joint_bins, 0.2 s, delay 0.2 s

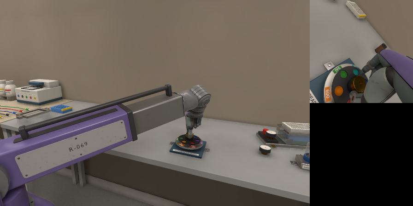R joints 37 99 164 30 -79 -57, 655 -334 68, -1 -1 -100, 94 34 -1, 21, tips 15 19 121, 15 76 123, 6 36 86, -8 32 78, -18 32 70. Torso joints 516. Base. Camera -132 -501 431, 88 38 -27, 40 -92 0

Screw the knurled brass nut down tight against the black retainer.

128 128 128 128 128 128 59 128 128 128 128 128 128 128 128 128 128 128 128 128 128 128 128 128 128 128
